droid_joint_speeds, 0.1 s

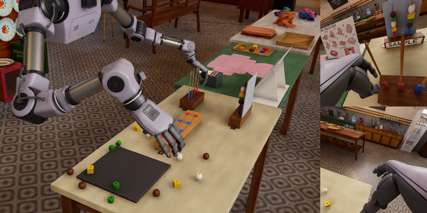R joints 18 40 108 47 -82 35, 549 -401 334, 4 37 -93, 97 -23 -6, 96, tips 15 -12 123, 26 105 124, 5 106 125, -16 106 122, -40 102 103. L joints 12 49 52 73 -46 -15, 442 665 93, 4 -26 -96, -94 -34 6, 8, tips 15 -30 124, 22 -63 125, 5 -44 74, -11 -40 66, -27 -38 60. Torso joints 590. Base. Camera 795 -1260 857, -26 86 -43, 95 32 6

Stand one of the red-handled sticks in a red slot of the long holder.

[0.00, 0.01, 0.00, 0.01, 0.01, 0.00, 0.00, 0.000, 0.000, 0.000, 0.000, 0.000, 0.000, 0.000, 0.000, 0.000, 0.000, 0.000, 0.000, 0.000, 0.000, 0.000, -0.30, -0.05, 0.37, -0.13, 0.14, 0.32, 0.91, 0.000, -0.010, 0.000, 0.000, 0.000, 0.000, 0.000, 0.000, 0.000, 0.000, 0.000, 0.000, 0.000, 0.000, 0.000, 0.000, 0.000, 0.000, 0.00]
